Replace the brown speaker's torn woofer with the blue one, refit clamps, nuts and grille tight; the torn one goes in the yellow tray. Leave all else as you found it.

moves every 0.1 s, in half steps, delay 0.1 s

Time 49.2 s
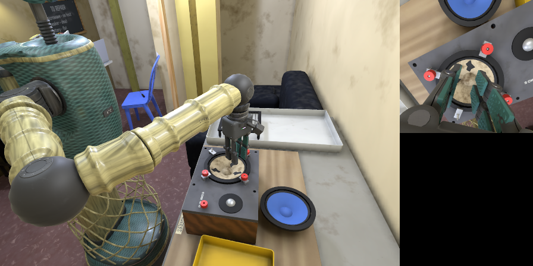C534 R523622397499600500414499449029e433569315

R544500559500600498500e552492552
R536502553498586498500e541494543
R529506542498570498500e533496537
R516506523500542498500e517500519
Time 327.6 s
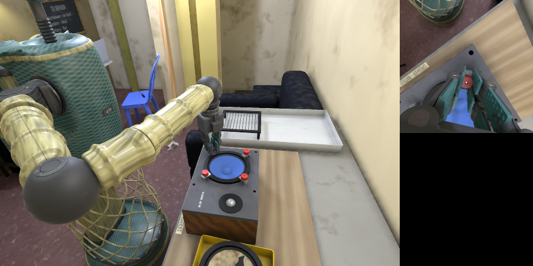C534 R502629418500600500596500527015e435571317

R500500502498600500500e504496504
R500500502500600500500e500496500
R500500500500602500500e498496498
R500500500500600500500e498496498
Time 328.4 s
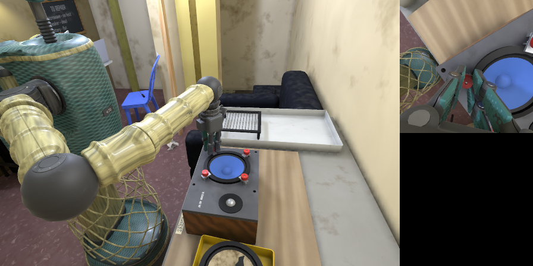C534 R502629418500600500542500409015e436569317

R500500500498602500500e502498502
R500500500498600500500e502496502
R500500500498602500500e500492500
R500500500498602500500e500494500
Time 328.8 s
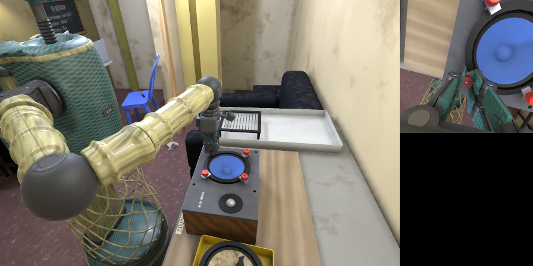C534 R502629418500600500468500405015e435569317

R500500500498600500500e502496502
R500500500498602500500e502494502
R500500500498602500500e500494500
R500500500498602500500e500494500
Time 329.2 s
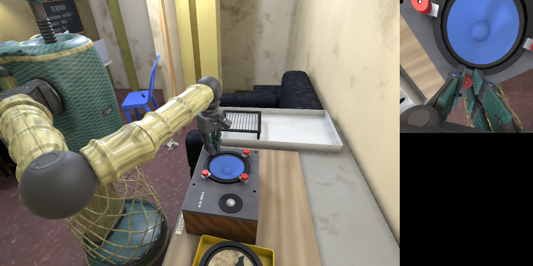C534 R502629418500600500412500453015e435568317

R500500500498598500500e502496502
R500500500498568500500
hold
R500500500500508500500
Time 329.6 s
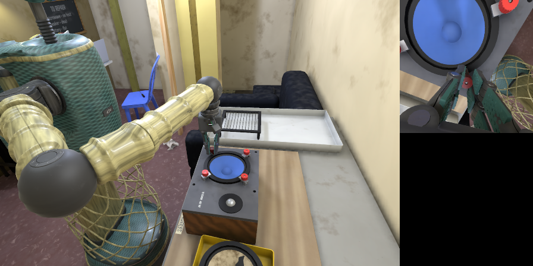C534 R502629418500600500400500507015e436567317

hold
R500500500500504500511
hold
hold
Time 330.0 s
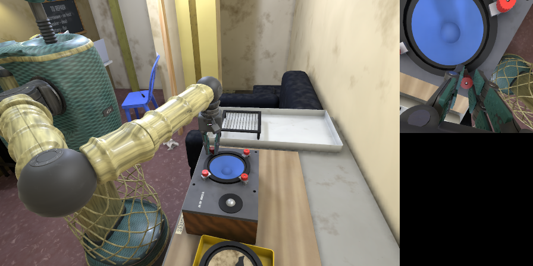C534 R502630418500600500400500509027e435567317

hold
R500498502
R500482502
R500462504500498500504
R500458526498478498500e513484513
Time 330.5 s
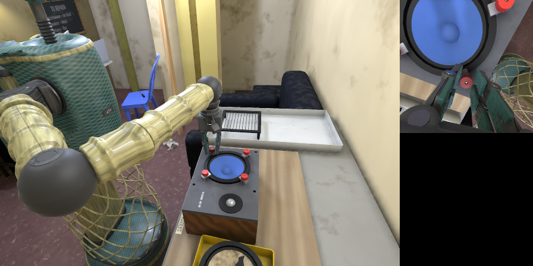C534 R502628418500600500400500510027e435566317

R500470556496452494500e534490535
R503486590495426492500e552490554
R504496613493408491500e563488569
R501498622491398491500e568490581
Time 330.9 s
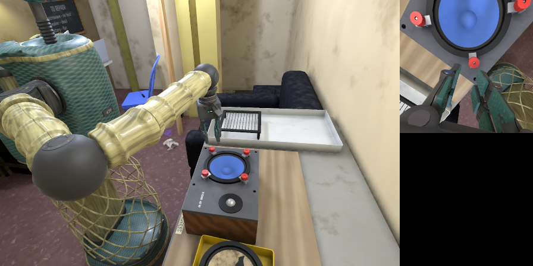C534 R502622429504600498403504477031e442563324

R501500624489396489500e568492589
R501500624487398491500e565488595
R501500624485398491500e561484601
R501500624483398491500e555482602
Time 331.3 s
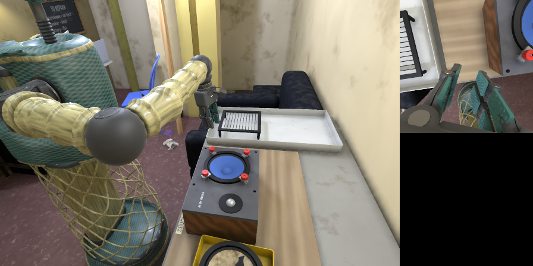C534 R502622455513599496446504416031e457560344

R501500624480398493500e550478608
R501498622477402492500e546476616
R501498622475400492500e539474619
R499500624472400494500e533474621
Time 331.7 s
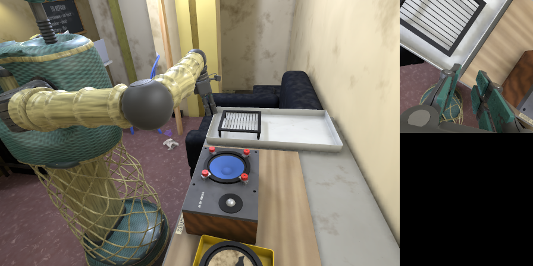C534 R503622482523597494518490402031e468555367

R501500622470402494500e527476626
R505504621468402494500e519474624
R507514617466404496500e513480623
R520544582474430496500e510504589
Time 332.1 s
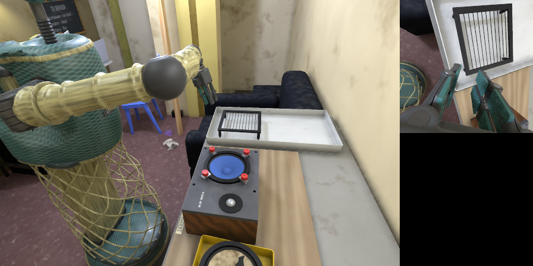C534 R503622509532595492578470445031e474550395

R532580532486464497500e509534541
R536588499496486498500e509548511
R531574488500496500500e508544501
R523558492e506538498
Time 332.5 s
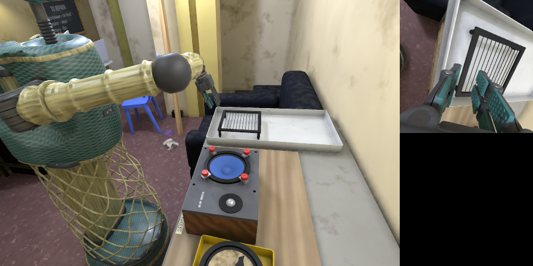C534 R509636519536593491590463479031e476555408

R518546495
R510530495
hold
hold
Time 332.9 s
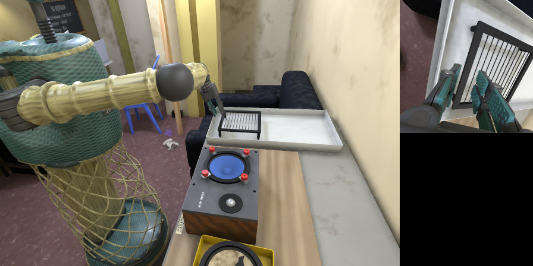C534 R513646518536593491591463480031e477560408

hold
R506518500500500498500
R514536499e502524500
R514538497502500498500
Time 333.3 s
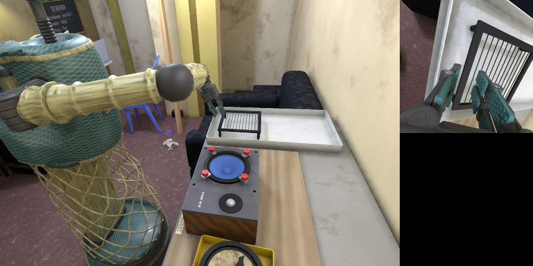C534 R514649518537593491590462480031e477563409

R510530497
R506514498
hold
hold
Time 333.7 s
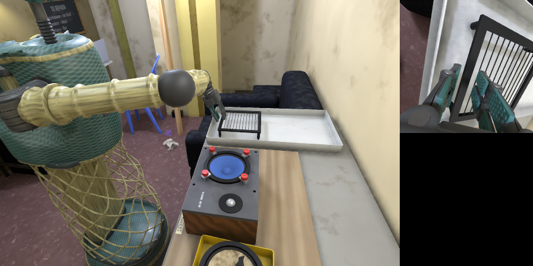C534 R516654518537592492590462479031e478565408

hold
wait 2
R500502500
R502506500
R502510498
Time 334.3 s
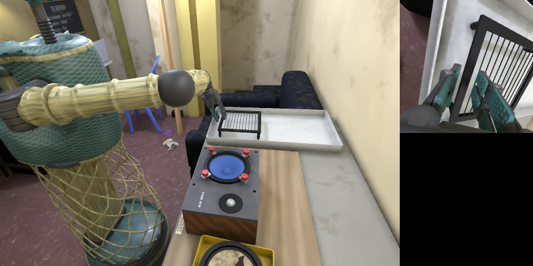C534 R516654518537592492590462479031e478565408

R504510498
R504510498
R504510500
R502508500
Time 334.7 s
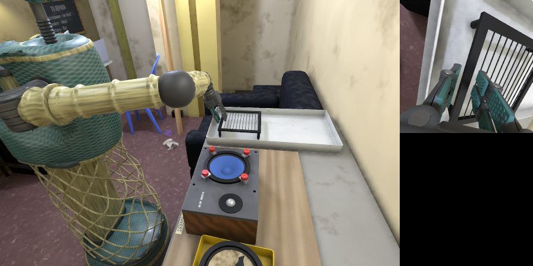C534 R517656517537592492590462479031e478566409

R500500500
hold
hold
hold
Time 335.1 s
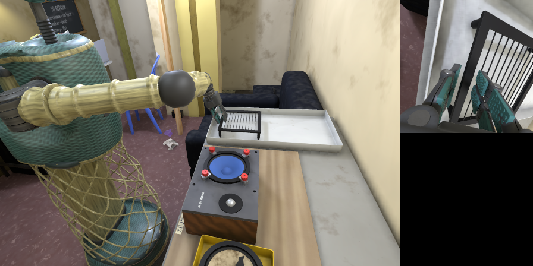C534 R517657517537592492590462479031e478566409

hold
hold
R500500500500500500469
hold
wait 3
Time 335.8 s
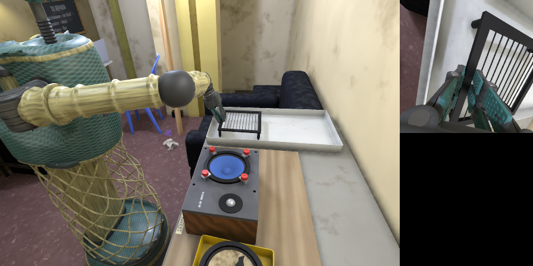C534 R517657517538592492590461479017e478566409

hold
R500480500
R500456500
R500432500e496464494
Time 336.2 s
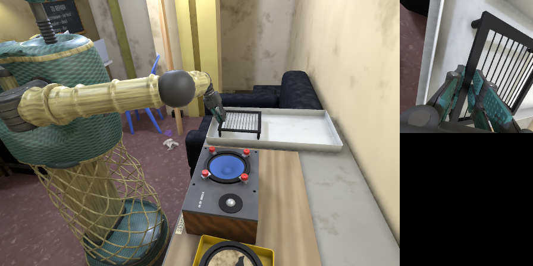C534 R517654517537593492590462479017e477563408

R498416500e495458490
R497400492e491444483
R495388480e488436471
R491390457e484436451
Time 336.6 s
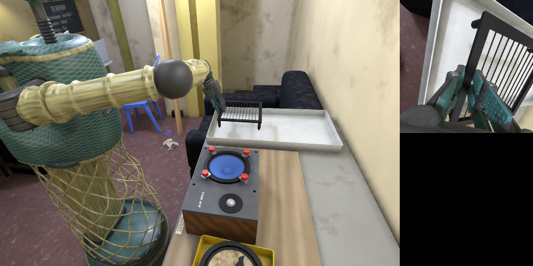C534 R516635516537593492590462479017e476552404

R485402437e481444432
R480422414e476454412
R477440400e471458402
R474460388e466470391
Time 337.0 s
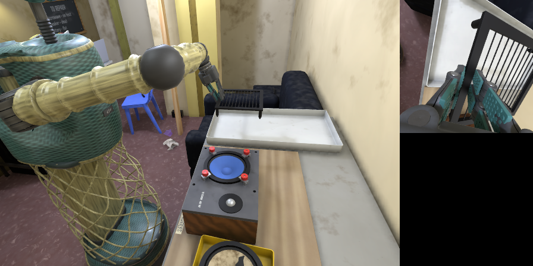C534 R513616501538592493590462479017e470541386

R472476384e462480389
R473490382e458490389
R471496382e454494390
R471500382e448498388
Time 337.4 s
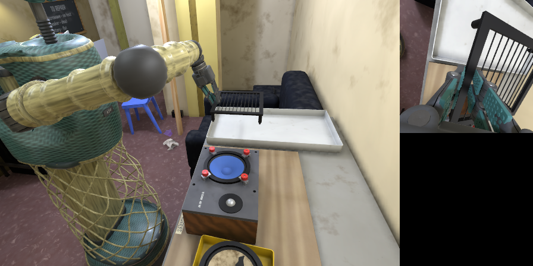C534 R508611480538592493590462479017e464539367

R471500380e442500391
R471502382e436504393
R471500382e428504392
R471500382e421506396
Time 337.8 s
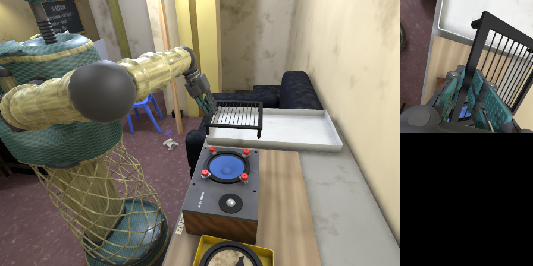C534 R501611455538592493590462479017e451539343

R471498382498500500500e415508398
R470500384e411512403
R472500384e406514409
R472504386e402518413
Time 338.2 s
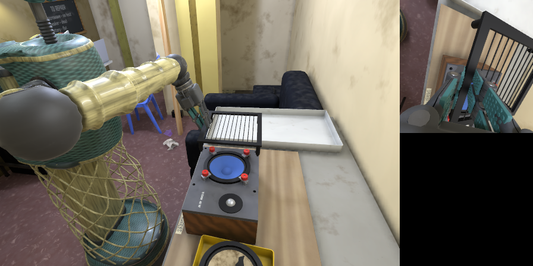C534 R495611429538592493590462480017e433541321

R472506392e403522423
R478522420
R487538455
R497544482
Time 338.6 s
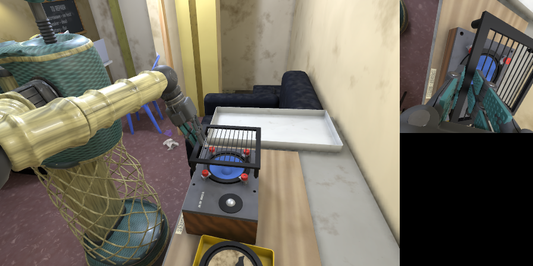C534 R489613407537592493590462480017e414546305

R500540498e502526494
R500524502500500500500e506518500
hold
hold
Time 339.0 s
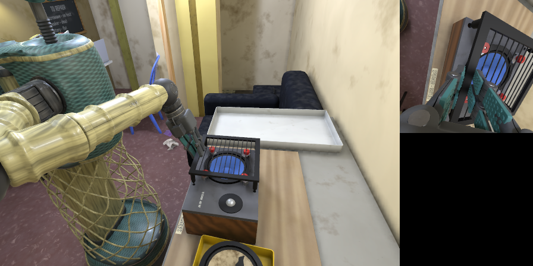C534 R489622404537593492590462480017e413551303

hold
hold
hold
hold
R498500502498498496500
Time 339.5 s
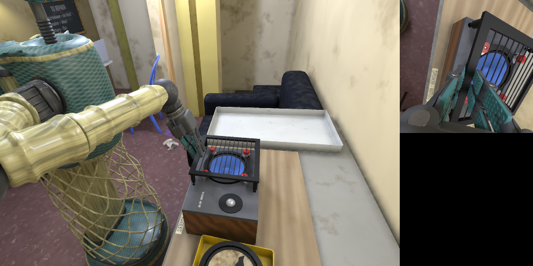C534 R489622404537593492590463480017e413551303

R498502502
R498506502
R498510502
R500510502
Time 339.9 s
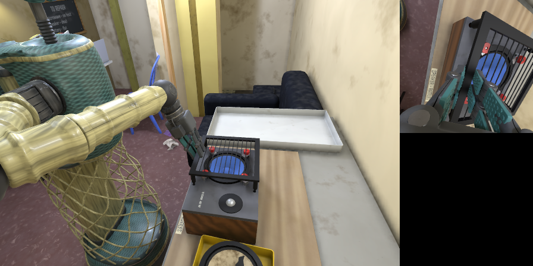C534 R489622404538592492590461481017e413551303

R500508500
R500508500
R500496502
hold
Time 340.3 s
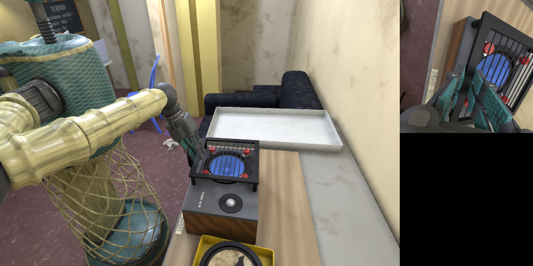C534 R488625404538592492590461481017e413551303

hold
hold
R500500500
hold
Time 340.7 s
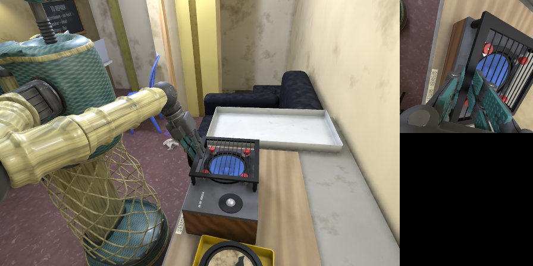C534 R488624405538592492590461481017e413551303

R500500500
R500502500
R500506500
R500508502
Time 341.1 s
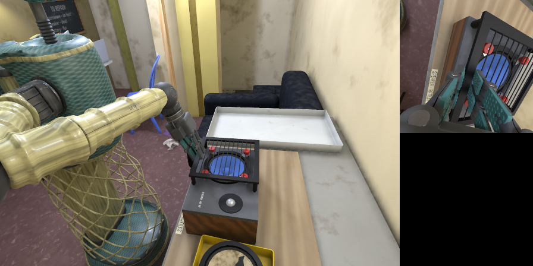C534 R488624404538592492590461481017e413551303

R500506502
hold
hold
R500502500500500500511
